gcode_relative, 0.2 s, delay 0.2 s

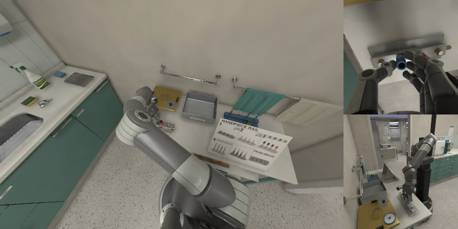R 450 495 91, -1 -9 -100, -19 -98 9, 22, tips 0 -21 176, 30 15 177, 0 24 178, -30 17 177. Base. Camera 8 181 904, 54 19 -82, 33 -95 0

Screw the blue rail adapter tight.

G91 G1 X-0.4 Y-0.9 Z5.0 A0.0 B0.0 C0.9 S7.5
M100 (thumb) 0.0 -5.0 2.1
M100 (middle) 0.0 5.1 1.3
